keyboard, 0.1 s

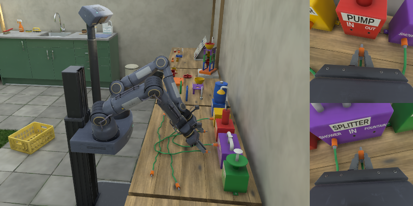R 287 890 1368, 66 74 -16, -24 0 -97, 16. L 311 888 1602, 70 72 -1, -1 0 -100, 16. Base. Camera 944, 0 40 92, 100 0 0

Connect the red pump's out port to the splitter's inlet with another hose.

R> d7 f1 w1 q2 x16 L> d8 f1 s4 e2 x16
